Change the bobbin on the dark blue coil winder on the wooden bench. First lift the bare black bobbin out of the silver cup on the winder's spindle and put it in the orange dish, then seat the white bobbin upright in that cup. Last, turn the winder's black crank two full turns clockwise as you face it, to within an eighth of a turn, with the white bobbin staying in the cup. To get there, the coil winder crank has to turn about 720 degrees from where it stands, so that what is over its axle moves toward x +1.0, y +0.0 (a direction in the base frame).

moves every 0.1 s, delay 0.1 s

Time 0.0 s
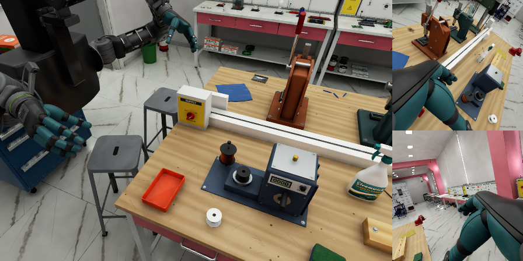C541 R436591350584554501524464410096t515488623i521606624m504606625r487607622e319619336 L486593482508560420412466466096t515512623i521394624m504394625r487393622e451614581

hold
B500500506
B500500521
B500500540
B500500553
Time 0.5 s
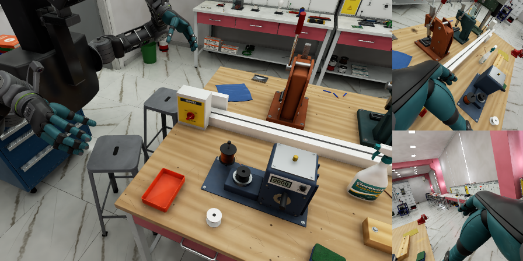C541 R441591353584554504527464411096t515488623i521606624m504606625r487607622e322619335 L485593487511560421414466463096t515512623i521394624m504394625r487393622e448614583

B500500556
B500500550
B500500535
hold
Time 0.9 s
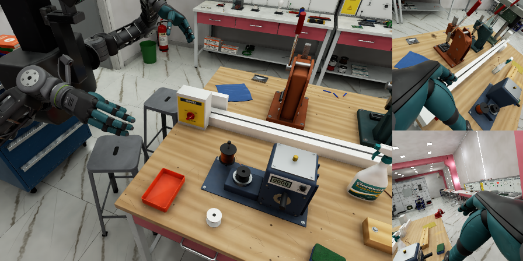C541 R459591368583554517541465416096t515488623i521606624m504606625r487607622e344619331 L482593507523560423420466450096t515512623i521394624m504394625r487393622e431614596

hold
hold
hold
hold
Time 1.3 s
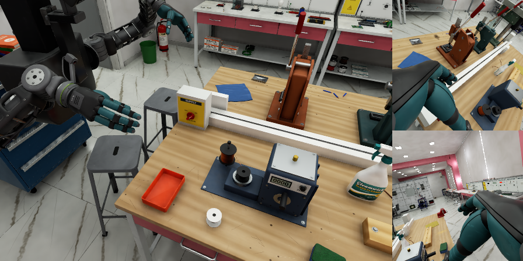C541 R460591369582554518541464416096t515488623i521606624m504606625r487607622e347619331 L482593508524560423421466449096t515512623i521394624m504394625r487393622e428614598

hold
Ri499500500m500491500r500498500
Ri497500500m500470494r500475500
Ri495500500m501447474r501445484
Ri495500500m502449453r502441459
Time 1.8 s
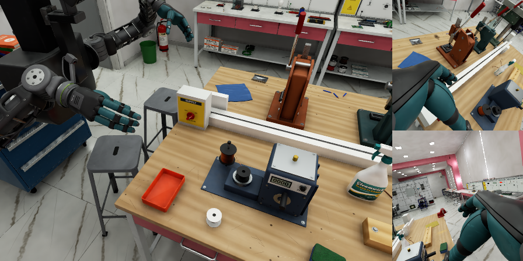C541 R460591369582554518541464416096t515488623i520606624m504594625r487600622e347619331 L482593508524560423421466449096t515512623i521394624m504394625r487393622e428614598

Rm502470457r503462446
Rr501489464
Rr501499484
Rr500500495
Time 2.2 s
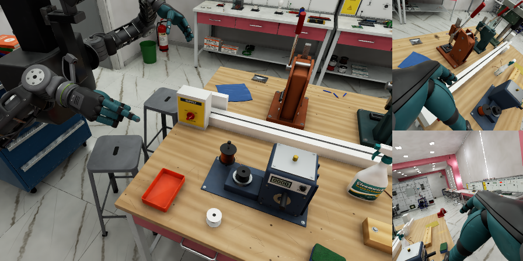C541 R460591369582554518541465416072t515488623i515605624m506544576r490540571e347619331 L482593508524560423421466449096t515512623i521394624m504394625r487393622e428614598

hold
hold
hold
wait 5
R501500501501500500500
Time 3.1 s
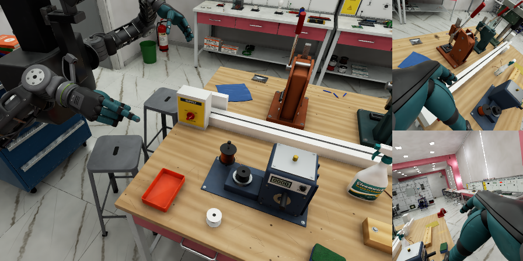C541 R460591369582554518541464416072t515488623i515605624m506543575r490540566e347619331 L482593508524560423421466449096t515512623i521394624m504394625r487393622e428614598

R503502503504498500500
R506504507509496500500
R508505512514494500500
R511506517520492500500
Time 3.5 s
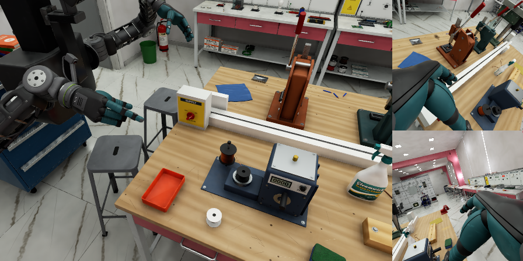C541 R461592371582552526545472415072t515488623i515605624m506543575r490540566e348620331 L482593508524560423421466449096t515512623i521394624m504394625r487393622e428614598

R514506521526491500500e510506499
R515505524532490500500e510507500
R515503527537488501500e510508500
R515502529542487502500e513513501
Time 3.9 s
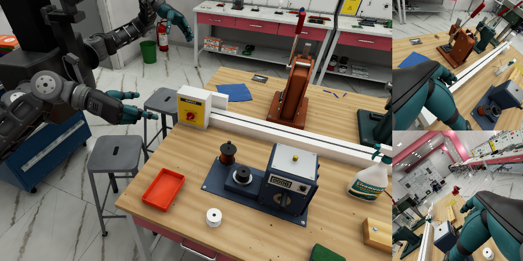C541 R467593382576535555556506418072t515488623i515605624m506543575r490540566e353623331 L482593508524560423421466449096t515512623i521394624m504394625r487393622e427613598

R515497530548488504500e516515501
R515492528554488507500e518516502
R516487524558488509500e519516503
R517485518562488512500e519517504
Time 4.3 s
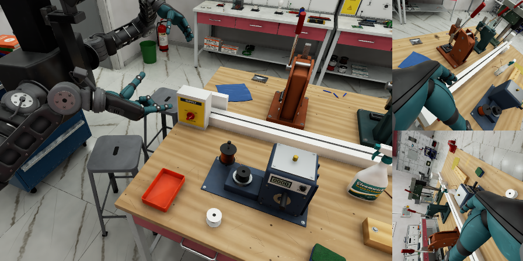C541 R473590395563490577566560454072t515488623i515605624m506543575r490540566e359629332 L482593508524560423421466449096t515512623i521394624m504394625r487393622e428614598

R518482511566488515500e518518505
R521481502569488518500e521520507
R525483493571488521500e521521508
R529489484573488523500e521522510
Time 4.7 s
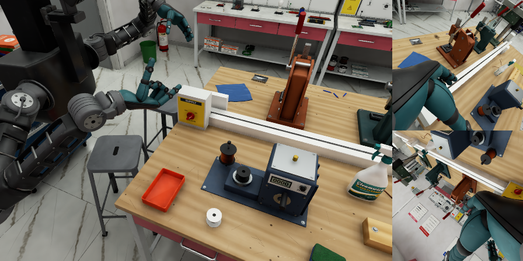C541 R481580397561438549549578538072t515488623i515605624m506543575r490540566e368636334 L482593508524560423421466449096t515512623i521394624m504394625r487393622e428613598

R533496476575487525500e520522511
R537506470576487527500
R541518467576487528500
R544530466575488527500
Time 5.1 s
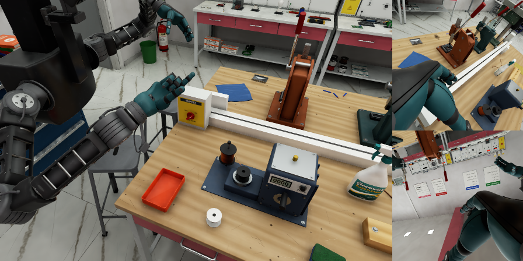C541 R496580384582444490517507598072t515488623i515605624m506543575r490540566e377645338 L482593508524560423421466449096t515512623i521394624m504394625r487393622e428614598

R544542468574489526500
R543552473573490526500
R540561479571492525500e516520518
R536568486568494524500e515518518
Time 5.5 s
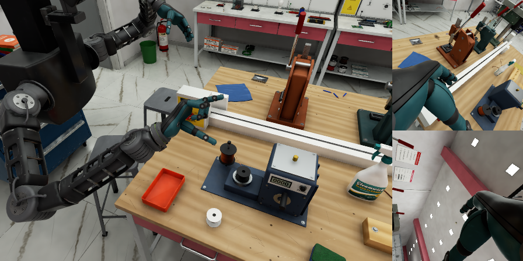C541 R515601371597504474519420557072t515488623i515605624m506543575r490540566e385654345 L482593508524560423421466449096t515512623i521394624m504394625r487393622e428614598

R531572493565497523500e513518518
R526574500560499523500e512517518
R520572506555501522500e511515517
R515569511551503521500e510513516
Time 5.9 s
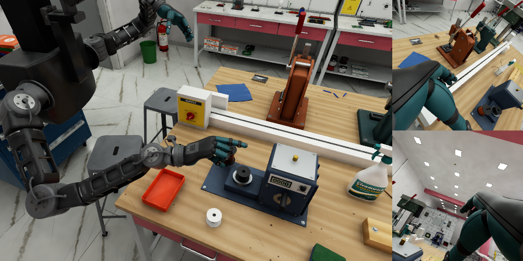C541 R528633370588548504548415476072t515488623i515605624m506543575r490540566e390662353 L482593508524560423421466449096t515512623i521394624m504394625r487393622e428614598

R510565515545504520500e509512515
R505558518539505519500e508510514
R502551518534505517500e506508512
R500543517528505515500e505506510
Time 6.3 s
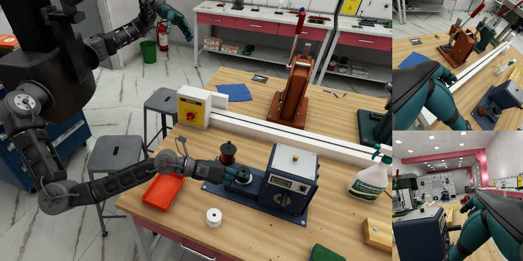C541 R531660377573558535562462431072t515488623i515605624m506543575r490540566e394667359 L482593508524560423421466449096t515512623i521394624m504394625r487393622e428614598

R499535515522504513500e505505509
R498526513517504510500e504504507
R498518509511503507500
R499510505506501504500
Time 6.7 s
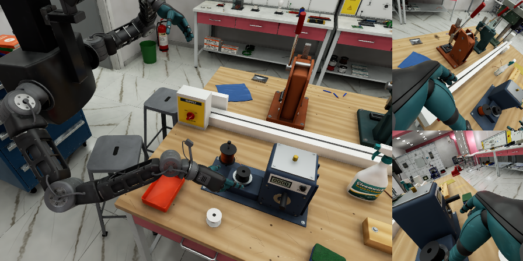C541 R530674384566557548561496421072t515488623i515605624m506543575r490540566e396669363 L482593508524560423421466449096t515512623i521394624m504394625r487393622e428613598

R500503501502500502500
hold
hold
R500500500
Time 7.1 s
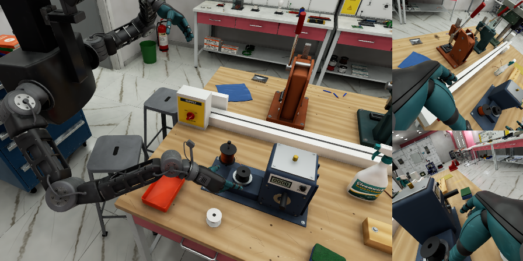C541 R530675385565557550561500421072t515488623i515605624m506543575r490540566e396670364 L482593508524560423421466449096t515512623i521394624m504394625r487393622e428613598

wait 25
R504507506t500511502i500483502
R509516513
R515524521t500513501i500485501
R518528523t500510500i500490500
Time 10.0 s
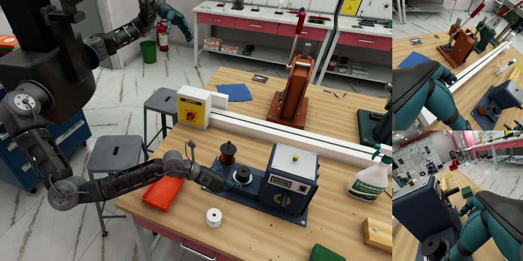C541 R531678387565557550561500421057t515496625i515592626m506543575r490540566e397671366 L482593508524560423421466449096t515512623i521394624m504394625r487393622e428613598

R520528522t500509500i500489500
R521525519t500510500i500496500
R520518516t500509500i500496500
R518511514t500500499
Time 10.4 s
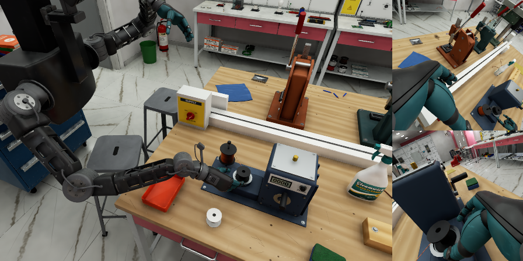C541 R539690396565558550561500421039t515508625i515580626m506543575r490540566e404673376 L482593508524560423421466449096t515512623i521394624m504394625r487393622e428613598

R514507511t500505499i501488498m500500498r500500499
R510504508t500502500i500499500m500500499r500500501
R505502504t500505500
R502500502m500500501r500500501
